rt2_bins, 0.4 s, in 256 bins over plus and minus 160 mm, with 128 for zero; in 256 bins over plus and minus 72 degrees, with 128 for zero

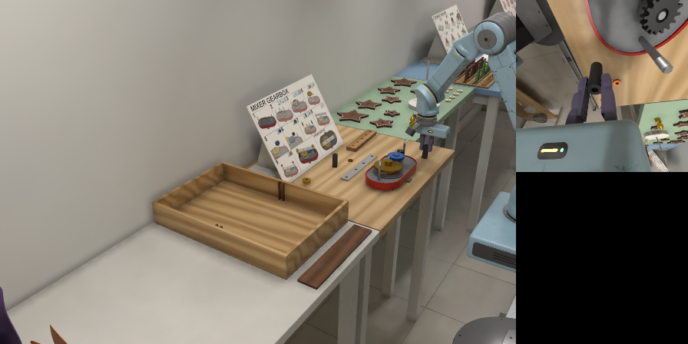R 451 -86 930, 0 0 -100, 100 1 0, 17. Base. Camera -121 1568 1702, 56 -70 -46, -79 -61 -4

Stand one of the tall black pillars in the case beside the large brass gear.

0 139 167 178 128 128 128 224 128 128 128
